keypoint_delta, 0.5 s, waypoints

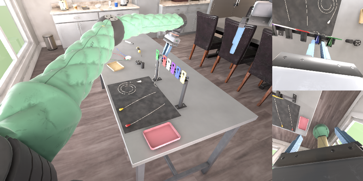R 339 169 376, 0 100 0, 84 0 -54, 110. L 194 407 906, -32 94 -12, -35 0 94, 19. Camera 657, 0 62 78, 100 1 0

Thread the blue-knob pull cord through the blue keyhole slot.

R500500500500499499500500499 L492524497501500500501500500
